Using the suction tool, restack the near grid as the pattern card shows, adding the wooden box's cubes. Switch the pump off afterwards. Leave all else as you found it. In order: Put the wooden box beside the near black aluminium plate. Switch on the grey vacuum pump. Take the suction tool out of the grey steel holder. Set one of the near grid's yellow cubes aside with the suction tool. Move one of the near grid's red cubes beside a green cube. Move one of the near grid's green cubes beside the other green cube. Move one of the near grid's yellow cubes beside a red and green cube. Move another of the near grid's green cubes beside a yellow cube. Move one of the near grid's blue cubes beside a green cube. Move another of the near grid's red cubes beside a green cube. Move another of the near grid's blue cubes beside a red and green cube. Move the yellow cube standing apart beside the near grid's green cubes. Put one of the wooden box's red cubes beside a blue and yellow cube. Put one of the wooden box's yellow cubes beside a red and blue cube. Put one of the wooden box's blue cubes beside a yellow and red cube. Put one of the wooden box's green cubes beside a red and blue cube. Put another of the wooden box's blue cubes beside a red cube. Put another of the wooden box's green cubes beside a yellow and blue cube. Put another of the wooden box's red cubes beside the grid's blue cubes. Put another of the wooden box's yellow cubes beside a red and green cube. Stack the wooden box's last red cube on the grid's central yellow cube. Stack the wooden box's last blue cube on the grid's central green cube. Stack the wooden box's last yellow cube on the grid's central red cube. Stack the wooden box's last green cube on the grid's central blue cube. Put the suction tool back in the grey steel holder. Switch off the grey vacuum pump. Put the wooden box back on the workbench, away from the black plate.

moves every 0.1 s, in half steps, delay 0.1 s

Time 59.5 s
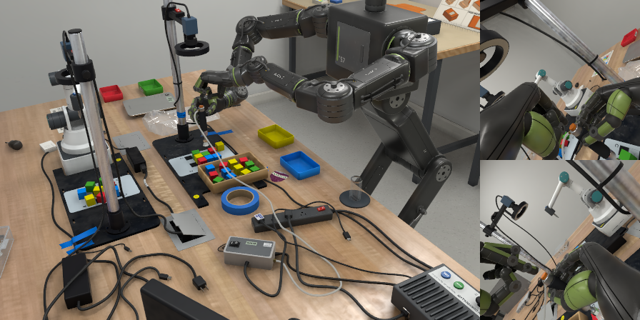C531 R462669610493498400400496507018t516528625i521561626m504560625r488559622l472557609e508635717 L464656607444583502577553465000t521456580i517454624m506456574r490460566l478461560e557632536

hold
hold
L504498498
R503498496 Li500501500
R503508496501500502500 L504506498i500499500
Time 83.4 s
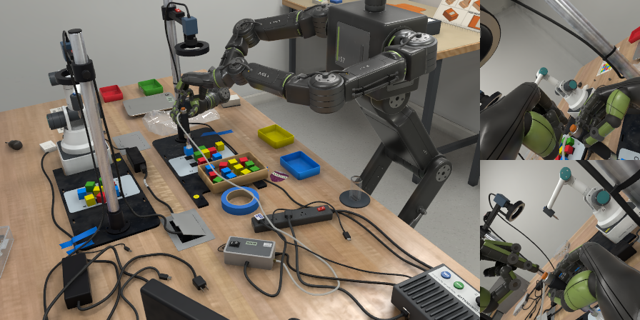C531 R448669608497500400400495503018t515528625i521561626m504560626r488558622l472557609e505635711 L450656605444583502577553465000t521456580i518452624m506456574r490460566l478461560e553628543

hold
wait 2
R504498500501504502500 L504502500
R507502501502506504500 L506508499498502501500
R507514501500504504500e497506490 L506520499
R504522500 L504530500
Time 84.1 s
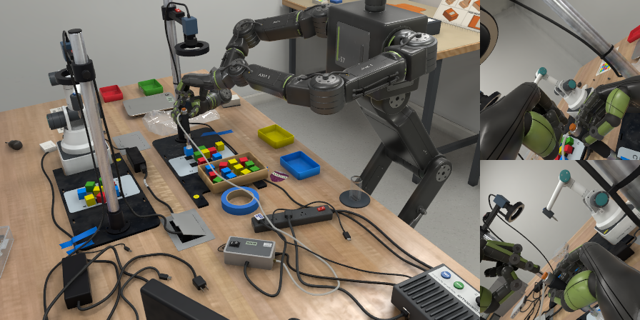C531 R449670609494500400400493506018t515528625i521561625m504560626r488558622l472557609e505636711 L450658605444583502577553464000t521456580i518452624m506456574r490460566l478461560e553630543

R506524499500500500500 L505534502
R507524501 L508530502
R507514501 L508522502
R504506500 L506514499
L504512500
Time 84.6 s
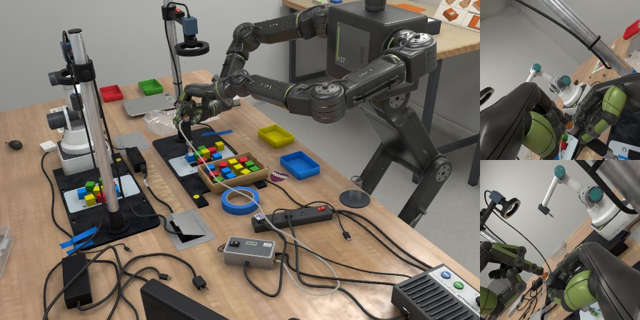C531 R449676609494500400400493506018t515528625i521561625m504560626r488558622l472557609e505639709 L451666605444583502577553464000t521456580i518452624m506456574r490460566l478461560e554636544

L504510498e499502503
Li499500500
R504494498
R504490498 L502494499
R503484501 L502488499
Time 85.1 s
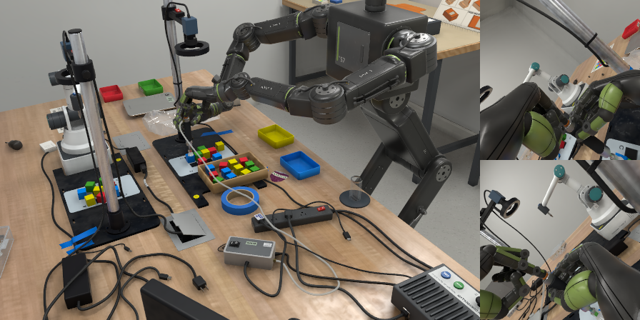C531 R449676609494501400400493506018t515528625i521561626m504560626r488558622l472557609e505639709 L451667605444583502577553464000t521456580i517452624m506456574r490460566l478461560e554636544

R503476501 L502480499
R504472498 L504474498
R504470498 L504464498
R507468496 L507456496i500499500
R528478480e495490496 L528460480
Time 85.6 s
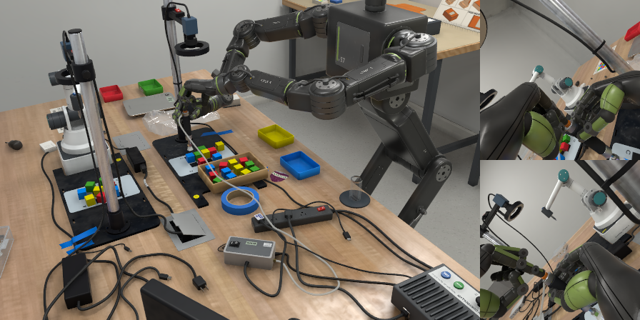C531 R449670609494500400400493506018t515528625i521561625m504560626r488558622l472557609e506637711 L451660605444583502577553464000t521456580i517452624m506456574r490460566l478461560e553632543

R549492464 L550472462i500499500
R551498461500498500500 L550486459e533492448
R542498468 L540496469i500498501
R523500483 L522500486i500498501
hold
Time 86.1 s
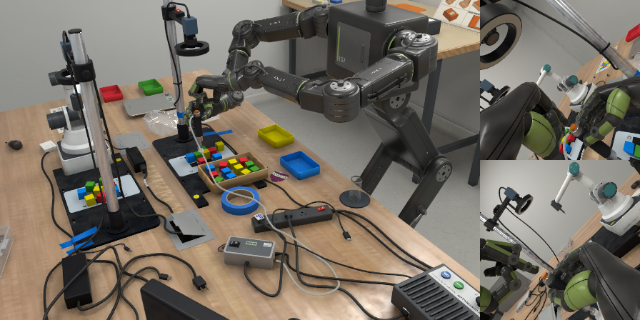C531 R460669600494500400400493505018t515528625i521561625m504560626r488558622l472557609e505637709 L462656597444583502577553464000t521456580i518453624m506456574r490460566l478461560e560630531

R501498502
hold
hold
hold
R504514498 L504512498503500501500
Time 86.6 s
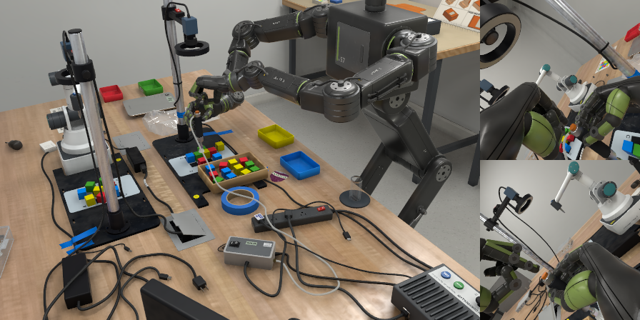C531 R460669601495500400400493505018t515528625i521561625m504560626r488558622l472557609e505637709 L462656597444583502577553464000t521456580i518452625m506456574r490460566l478461560e560629531

R502530499 L502528499
R502532499 L502532499
R503524501 L503524501
R504516500 L504516498
R504508498 L504508498
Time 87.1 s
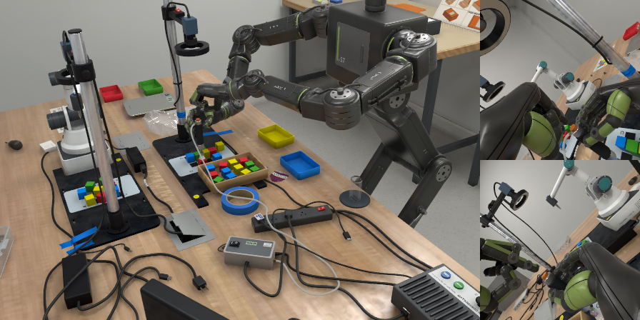C531 R460676601495500400400493505018t515528625i521561625m504560626r488558622l472557609e505641707 L461663597444583503577553464000t521456580i518452625m506456574r490460566l478461560e561635532

R504496498 L504496498
R502486499 L504484498
R502472499 L502472499
R503460501e497478506 L503462501
R501460506 L503462505
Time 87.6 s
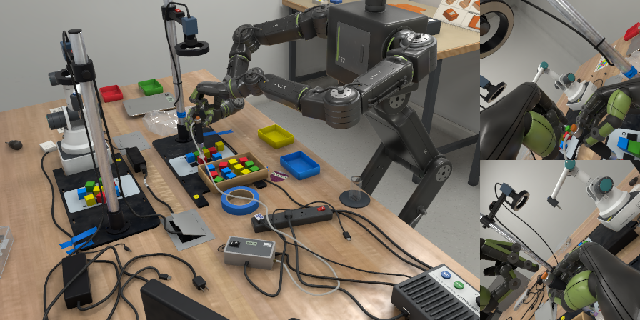C531 R460672601495500400400494505018t515528625i521561625m504560626r488558622l472557609e505638708 L461659597444583503577553465000t521456580i518452625m506456574r490460566l478461560e561632532

R500468512501502502500 L501468511
R499484514500504500500t497514496m501494497r500498499 L498484517
R498498517498504501500 L496498518e486494517
R500502512
hold
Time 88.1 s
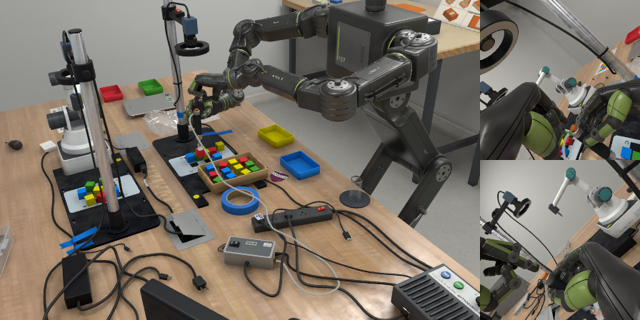C531 R459669605492500400401493508018t515528625i521561625m504560625r488559622l472557609e506637711 L460655601444583503577553465000t521456580i518452625m506456574r490460566l478461560e558629534

L504498498
hold
hold
hold
L503498501
hold
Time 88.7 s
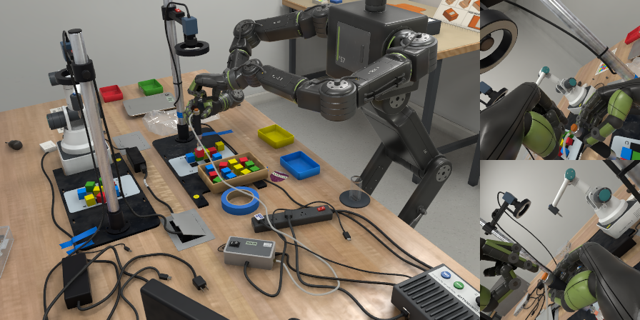C531 R459668605492500400401493508018t515528625i521561625m504560625r488559622l472557609e506636711 L460655601444583503577553465000t521456580i518452625m506456574r490460566l478461560e558630534

L504498500
hold
hold
L502498499
R504498498502502499500 L502500499500498500500
R505502497503506496500 L504504498
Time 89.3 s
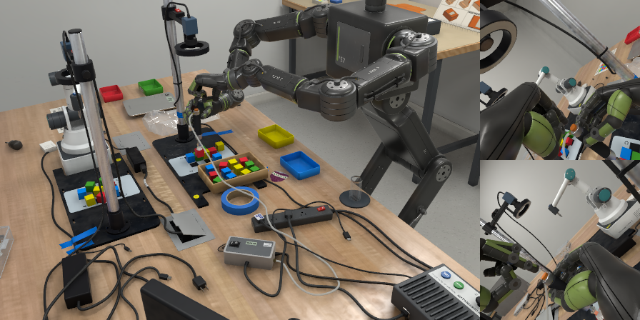C531 R459669605492500400401493508018t515528625i521561625m504560625r488559622l472557609e506636711 L460656601444583502577553465000t521456580i518452625m506456574r490460566l478461560e558630534

R505510497t499514496 L504512500
R504520498501502497500 L504526500
R501524502 L503534501
R501524506 L500534504
R501518506 L499526507
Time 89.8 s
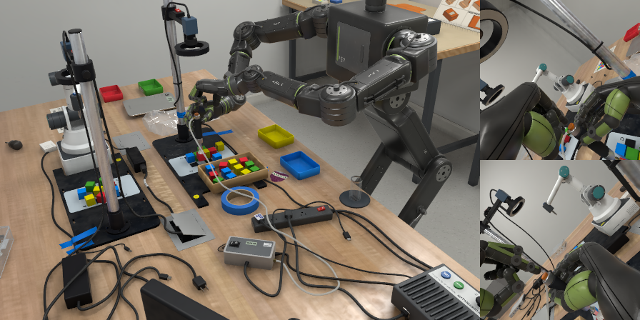C531 R459674605489501401401495510018t515528625i521561625m504560625r488559621l472557609e506639710 L460662601444583502577553465000t521456580i518452625m506456574r490460566l478461560e559636535

R502510504 L502518504
R503502501 L504512500500500500500
L504510498
L504508498
Li499500500
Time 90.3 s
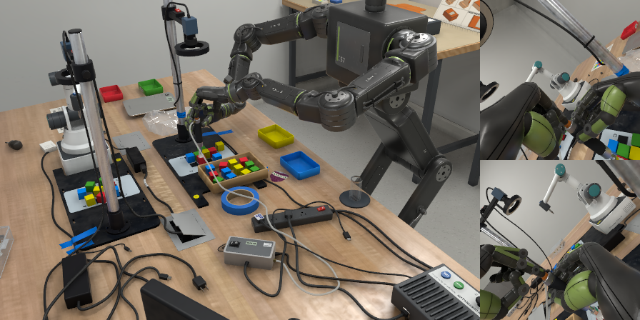C531 R458676606489501401401495511018t515528625i521561625m504560625r488559621l472557609e506640710 L460667602444583502577553465000t521456580i518452625m506456574r490460566l478461560e559639536

R502494499 L502496499
R502488499 L502490499
R502480499e496486500 L502484499
R504474498 L504478498
R504472498 L504470498e495470496
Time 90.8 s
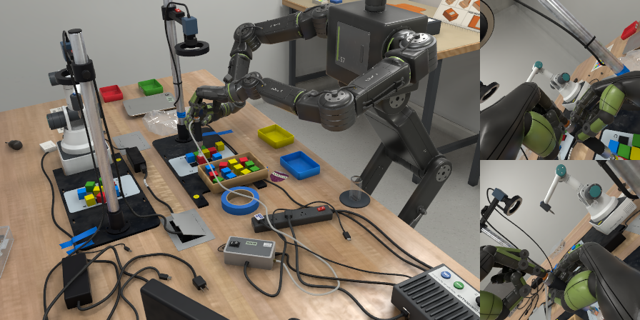C531 R458674605489501401401496511018t515528625i521561625m504560625r488559621l472557609e506638711 L460665602444583502577553465000t521456580i517452625m506456574r490460566l478461560e559637536

R502468499 L504458498e494464497
R521474500 L521456500
R553486505 L552466504
R567494507 L566480505
R559498504t500515496r500498499 L559490504
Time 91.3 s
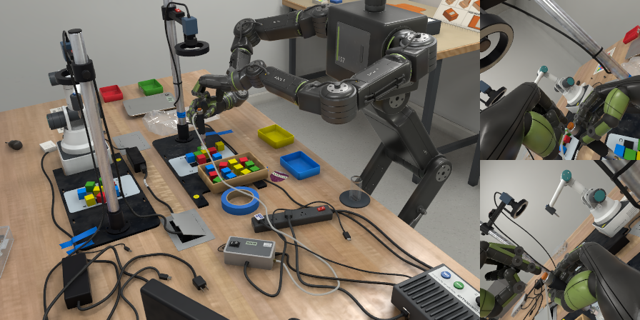C531 R463669606489501401401495511018t515528625i521561625m504560625r488559621l472557609e507636714 L465657602444583502577553465000t521456580i517452625m506456574r490460566l478461560e560631533

R539500501 L539498501
R518500499 L516500500
hold
hold
hold
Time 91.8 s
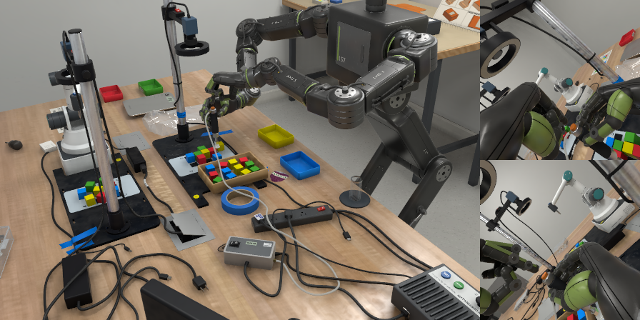C531 R472669607489501401401496511018t515528625i521561625m504560625r487559621l472557609e508637716 L473656603444583502577553465000t521456580i517452625m506456574r490460566l478461560e562633529

R504500498 L504500500
R504514498499500503500 L504514500
R504528498497500504500 L504528500500502500500
R504532498e496516484 L504530500
R502524499 L504524498e501508502
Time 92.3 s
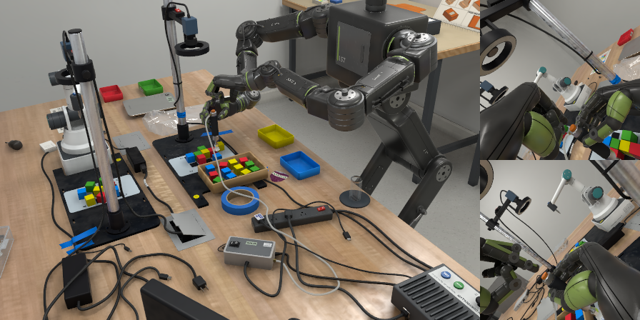C531 R472673606489500401401494511018t515528625i521561625m504560625r487559621l472557609e508640713 L474660603444583502577553464000t521456580i517452625m506456574r490460566l478461560e563636530

R504516500 L502516499e501506502
R503508501 L502508499
R502496499 L504498500
R502486499 L504486500
R502472499 L502470499
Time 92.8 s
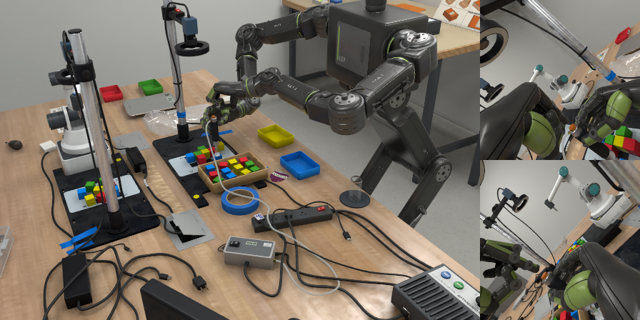C531 R472676606489500401401494511018t516528625i521561625m504560625r487559621l472557609e508640713 L474663603444583502577553464000t521456580i517452625m506456574r490460566l478461560e563637530

R501460502 L501460502
R498458517500502500500 L497458515
R490462535500504500500 L491464534
R480480559501508502500 L480478559e460486552
R474496573499510503500 L473496576e453492569
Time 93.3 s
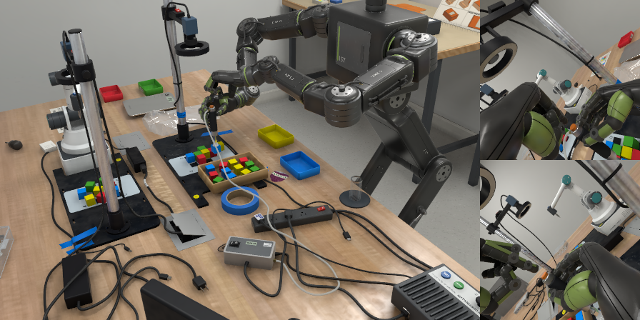C531 R470667612487500401401494513018t516528625i521561625m504560625r487559621l472557609e511635721 L472654608444583503577553464000t521456580i517452625m506456574r490460566l478461560e557631536

R478504564498508501500 L478506564
R486506542 L486506542
R497502515500502500500 L497502515
hold
hold
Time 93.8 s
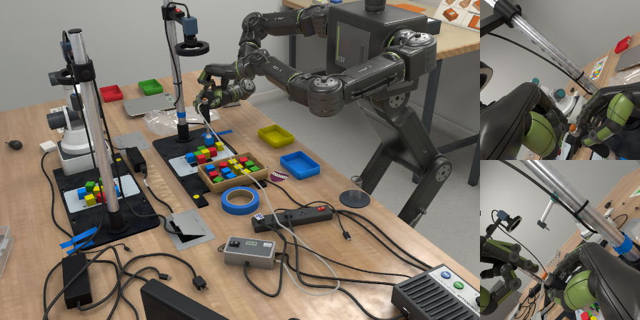C531 R465669625482500402402494518018t516528625i521561625m504560625r487559621l472557609e515634727 L467656621445583502577553464000t521456580i517452625m506456574r490460566l478461560e552632545

L502498499
hold
hold
hold
hold
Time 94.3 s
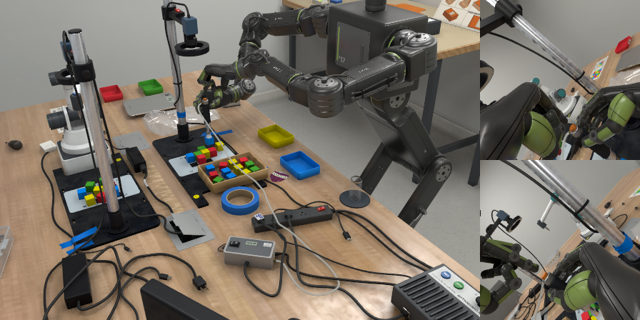C531 R465669624482500402402494518018t516528625i521561625m504560625r487559621l472557609e515634727 L467656621444583502577553464000t521456580i517452625m506456574r490460566l478461560e552632545

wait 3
R502502499 L504502500
R502506499 L504510498
R504514498 L504522498498498501500
R504522498 L504530498
R502526495e490512482 L503534496
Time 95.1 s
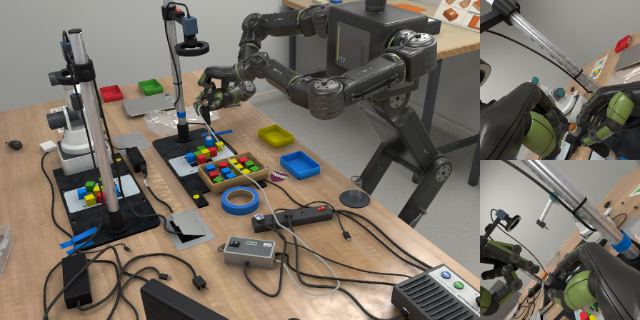C531 R465671624482500402402494518018t516528625i521561625m504560625r487559621l472557609e514635726 L467658621444583502577553465000t521456580i517452625m506456574r490460566l478461560e553634545

R502524492e489512481 L501532490
R502514492e492508486 L501522490
R501506497 L503514496
R503500501 L503510501
L503510501
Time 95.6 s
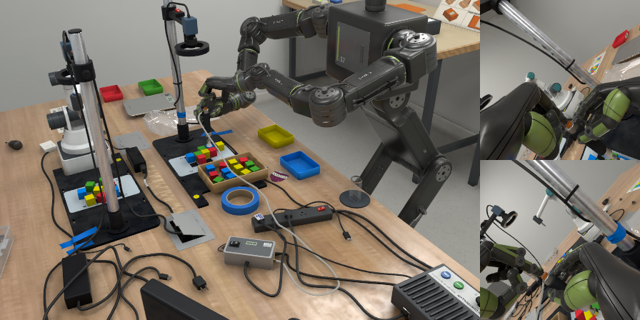C531 R465676623482499402402494518018t516528625i521561625m504560625r487559621l472557609e512637723 L466666619444583501577553465000t521456580i517452625m506456574r490460566l478461560e554639545

hold
R502496499
R502492499t498515496r501499500 L504494498
R502484499 L504488498
R502476499 L502480499
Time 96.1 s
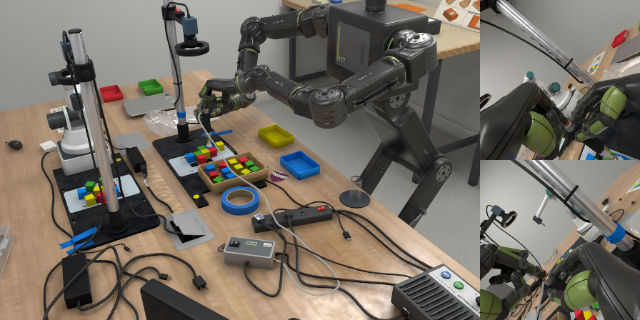C531 R465676623482500402402494518018t515528625i521561625m504560625r488559621l472557609e513637723 L467667620444583501577553465000t521456580i517452625m506456574r490460566l478461560e554640545

R504472498 L502474499
R504470498 L504464498e495474496
R507470501 L506454499e494468497
R525478509 L524460507e497478495
R544490517 L544472517e500490496
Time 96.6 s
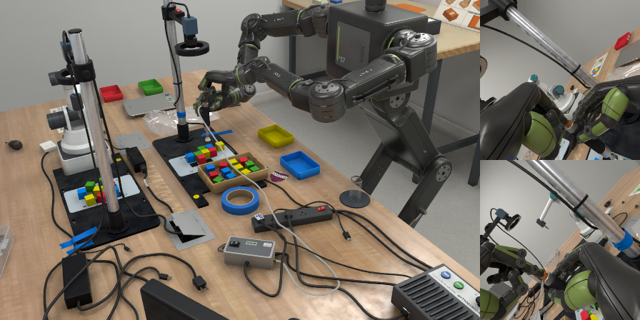C531 R466669623482500402402494518018t515528625i521561625m504560625r488560622l472557609e514634727 L467658620444583501577553465000t521456580i517452625m506456574r490460566l478461560e553634544

R544498517500498500500 L545486516e503502496
R532498512 L534494511e502504499
R518500504 L517500507e500502500
Le499502503
hold
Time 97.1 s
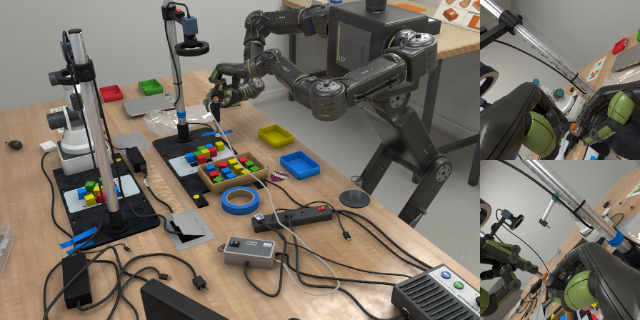C531 R474669627482500402402494518018t515528625i521561625m504560625r488560622l472557609e517633730 L476656623444583501577553465000t521456580i517452625m506456574r490460566l478461560e554634543

Rt500515496m500494498r500498499
hold
hold
hold
R503514501 L504514498503502501500
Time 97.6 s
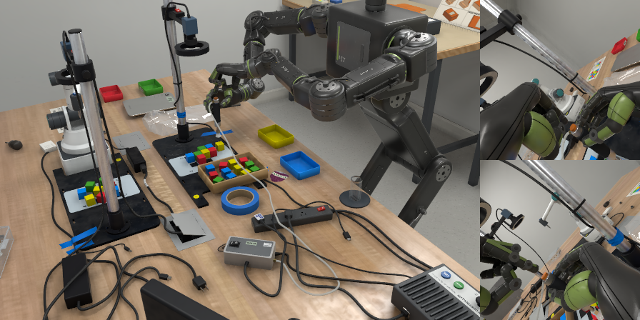C531 R474669627482500402402494517018t515528625i521561625m504560626r488559621l472557609e517633730 L475656623444583501577553465000t521456580i517452625m506456574r490460566l478461560e554634543

R503528501501500497500 L504528498
R504530500 L502532499
R504524500500500500500 L503524501e500510504
R504518500 L504518500
R502508499 L504508498
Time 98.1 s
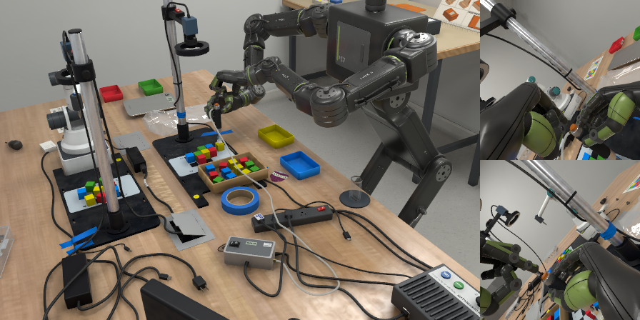C531 R474676627483500402402495517018t515528625i521561625m504560626r488559621l472557609e516636728 L475663623444583503577553465000t521456580i517452625m506456574r490460566l478461560e555638543

R502496499 L504496498
R502488499 L502484499
R502472499 L502472499
R500460500 L502462499
R493458495 L493458495
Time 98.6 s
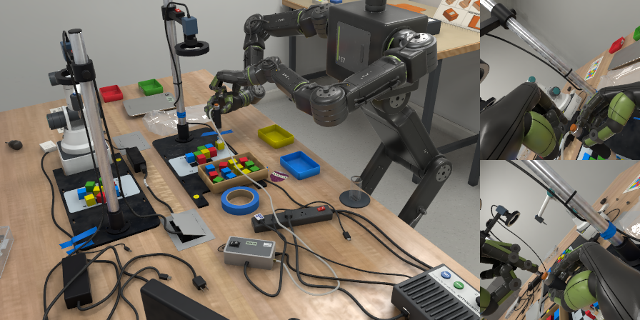C531 R474673627483500402402495517018t515528625i521561625m504560626r488559621l472557609e517635729 L475660623444583503577553465000t521456580i517452625m506456574r490460566l478461560e554636543

R478462489 L478462489
R453476480e482492480 L453478480
R430492472e469494464 L430492472
R424500469 L424500469
R433502473 L433504473e488486520
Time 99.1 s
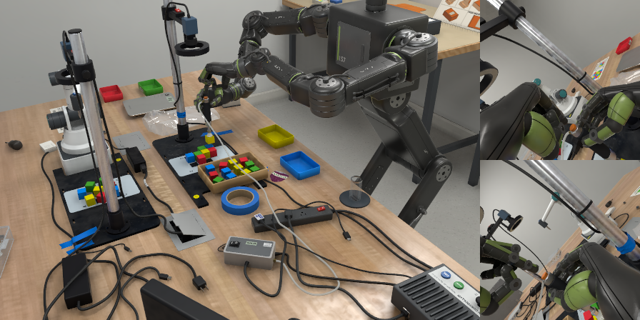C531 R461667622483500401402495517018t515528625i521561625m504560626r488559621l472557609e512633723 L463654619444583503577553465000t521456580i517452625m506456574r490460566l478461560e552631545

R454502482 L454502482
R474504489 L473504488
R488504495 L490504494
hold
hold
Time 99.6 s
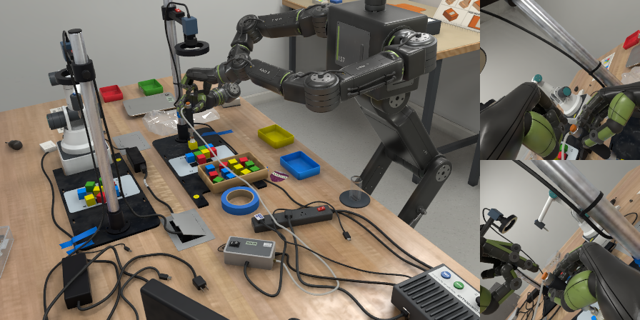C531 R451669619483500401402495517018t515528625i521561625m504560626r488559621l472557609e509634719 L453656615444583503577553465000t521456580i517452625m506456574r490460566l478461560e551630548

hold
hold
R504498500501500502500 L504502498
R504502500 L504506498500498500500
R504512498 L504518498
R505520497 L504530500
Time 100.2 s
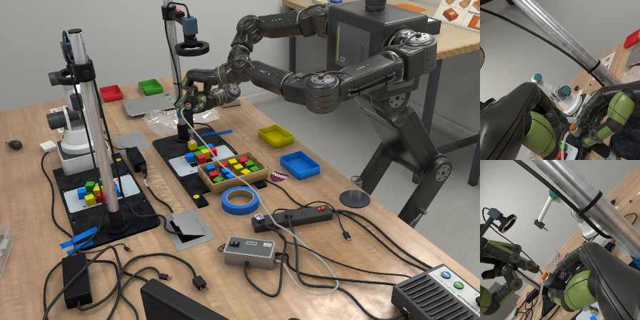C531 R451670618483500401402494517018t515528625i521561625m504560626r488559621l472557609e509635718 L453658615444583502577553465000t521456580i517452625m506456574r490460566l478461560e551632548

R509526495 L509534495
R512524493 L512532493
R509514495t500515496m501493497r500499500 L511522494
R506506499 L506514499
L504510500
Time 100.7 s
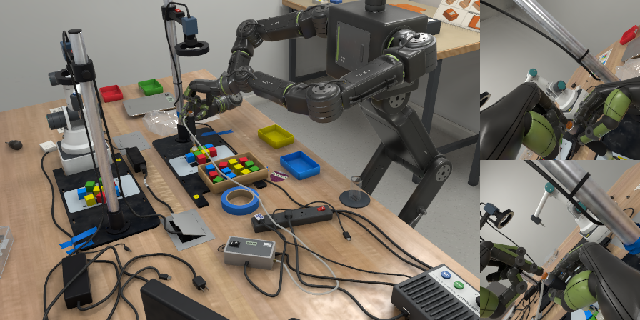C531 R453676618483500402402494517018t515528625i521561625m505560626r488560622l472557609e509638716 L454666614444583502577553465000t521456580i517452625m506456574r490460566l478461560e552638548

L503510501
R502496499
hold
R502490499 L504494498
R502482499 L504488498
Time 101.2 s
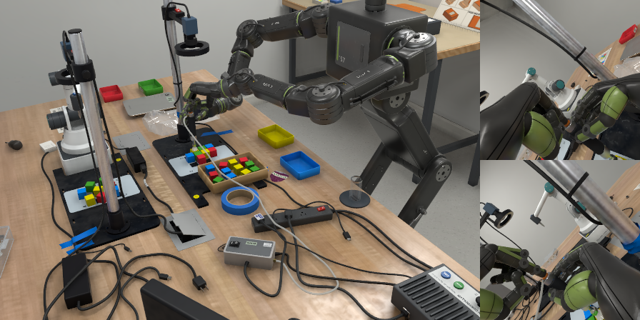C531 R453676618483500401402494517018t515528625i521561625m505560626r488560622l472557609e509638716 L454667614444583502577553465000t521456580i517452625m506456574r490460566l478461560e553639548

R502476499 L504480498
R504474498 L504476498i500501500
R504470498 L502464499e491468500
R504468495 L504452495
R511468478 L513450477
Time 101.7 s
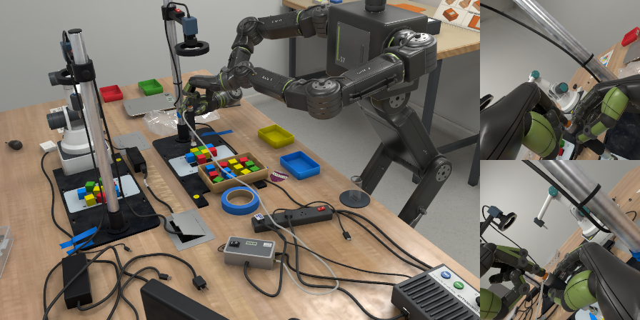C531 R453669617483500402402494517018t515528625i521561625m505560626r488560622l472557609e509635718 L454659614444583502577553465000t521456580i517452625m506456574r490460566l478461560e552632546

R522474456e485494476 L521456455
R535482426e475500454 L532472425
R541492407e472514436 L541490407
R546498400e472520424 L543496399
R545498403e477520419 L543498404
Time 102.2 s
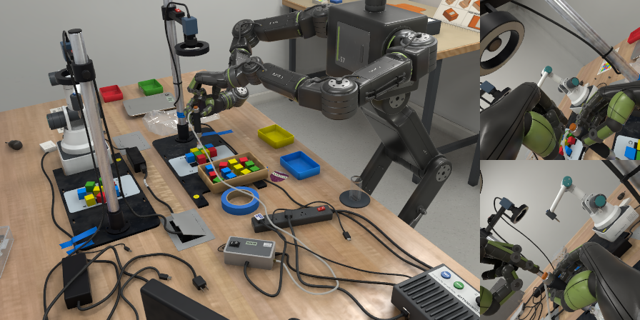C531 R461666597483500401402494517018t515528625i521561625m505560626r488560622l472557609e503637705 L463653593444583502577554465000t521456580i517452624m506456574r490460566l478461560e562628528

R543498408e482520421 L543500408499500498500
R542500414e487520418 L539502413
R532504433 L532504433
R521504455 L522504456
R512504480 L510506481
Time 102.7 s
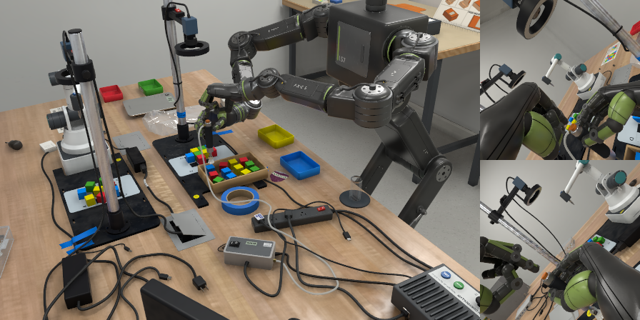C531 R470667576483500402402494517018t515528625i521561625m505560626r488560622l472557609e500642687 L472654573444583502577553465000t521456580i517452624m506456574r490460566l478461560e577626515

hold
L502498504
hold
hold
hold
R502514499 L502514499
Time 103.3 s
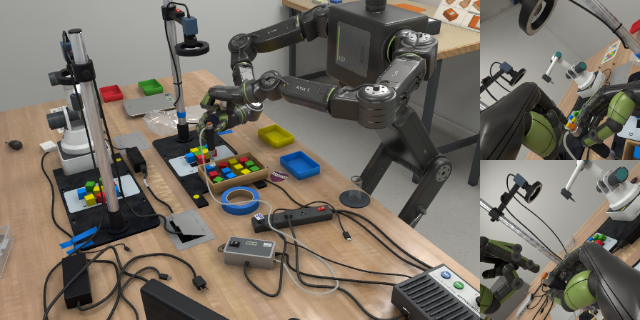C531 R470667576483500402402494517018t515528625i521561625m505560626r488560622l472557609e500642686 L472655572444583502577553465000t521456580i517452624m506456574r490460566l478461560e577626515

R500532500502500499500 L503528501500502500500
R501534502 L503532501
R503524501 L503524501
R504518500 L503516501
R503508501 L501508502
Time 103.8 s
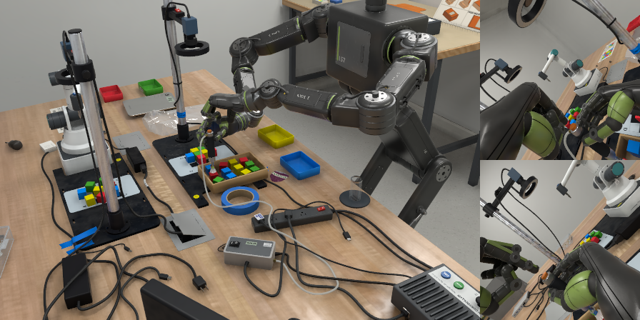C531 R470675576483501402402495517018t515528625i521561625m505560626r488560622l472557609e502647685 L472662572444583502577553464000t521456580i517452624m506456574r490460566l478461560e578631515

R501496502e495492496 L501496502
R501488502 L503484501
R502472499 L502472499
R501458502 L501462502
R495454512500498500500 L497456511
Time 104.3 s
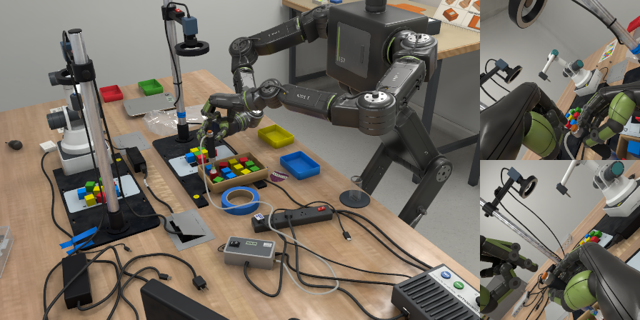C531 R470672576483501402402495517018t516528625i521561625m505560626r488560622l472557609e500643685 L472658572444583502577553465000t521456580i517452624m506456574r490460566l478461560e577628515

R486458524 L488458525
R469474549500494500500 L472474549e455484534
R455490572500492500500 L457490571e441496550
R449498582500492500500 L450496584e436506562
R449498582500492500500 L450498584e439504567
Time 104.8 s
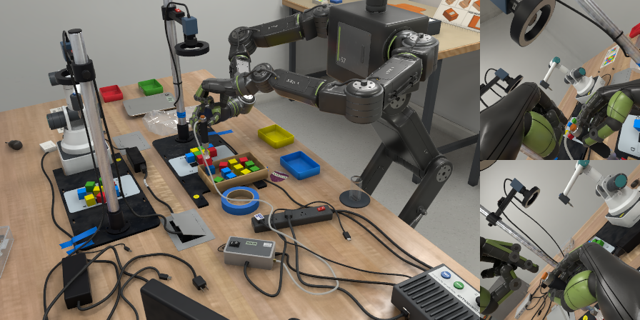C531 R462665588487502401401495513018t516528625i521561625m505560626r488559622l472557609e502637701 L464652584444583503577553464000t521456580i517452624m506456574r490460566l478461560e565625525

R449498582500492500500 L453498580e442504573
R452498579498492501500 L455496577499500503500e449502573
R455504572499492503500 L458504573
R458508566501492502500e514496529 L461508567
R469514549e504492511 L473514547
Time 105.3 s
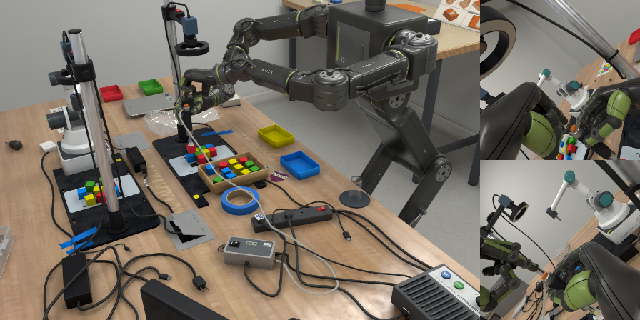C531 R450665608494501400400494506018t516528625i521561625m505560626r488559622l472557609e506635713 L451652604444583502577553464000t521456580i517452624m506456574r490460566l478461560e553625542

R483514527500498500500e501500502 L485514526
R496506509 L496508509
hold
hold
L504498500
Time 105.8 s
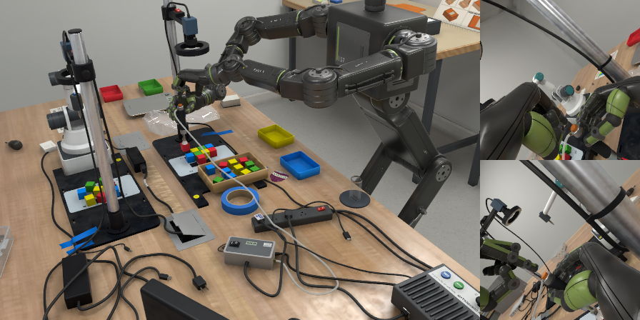C531 R445669615497501400400494503018t516528625i521561625m505560626r488559622l472557609e507634715 L447655612444583502577553464000t521456580i517452624m506456574r490460566l478461560e549628550

hold
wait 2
R504498498
hold
R504500498499502498500 L502500499
R501504497499504498500 L502508499500498500500
